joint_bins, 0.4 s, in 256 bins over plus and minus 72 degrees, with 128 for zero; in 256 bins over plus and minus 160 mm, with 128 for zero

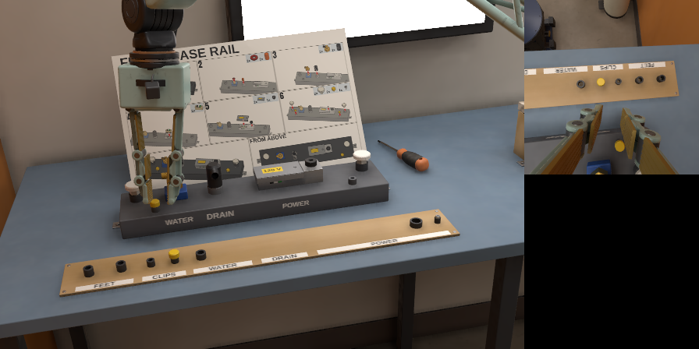R joints 52 55 71 13 60 43, 653 -701 123, 10 19 -98, 97 -22 6, 34. Torso joints 152. Base. Camera 604 395 677, -12 -89 -45, -98 17 -6

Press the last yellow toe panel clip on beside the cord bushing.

118 119 155 111 100 129 50 128 128 128 128
